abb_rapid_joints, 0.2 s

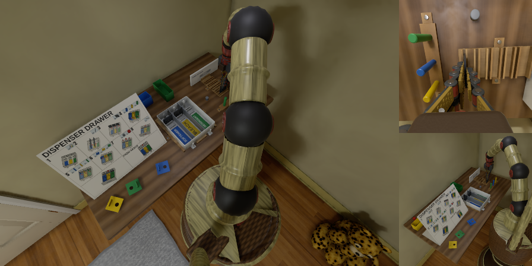R joints 45 33 23 75 0 50 -135, 506 -473 73, -1 1 -100, 100 1 -1, 3. Torso joints 203. Base. Camera 26 142 857, 36 -32 -87, -66 -75 0
MoveAbsJ [44.9,32.7,23.3,74.8,0.1,49.6,-135.3], vmax, fine, tool0;
g_MoveTo 2.9;
Set_torso [203.2];
Set_base [0.0,0.0,0.0];

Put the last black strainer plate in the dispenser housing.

MoveAbsJ [44.9,32.4,23.2,75.0,0.2,49.8,-135.4], vmax, fine, tool0;
g_MoveTo 0.0;
Set_base [0.1,0.1,0.0];
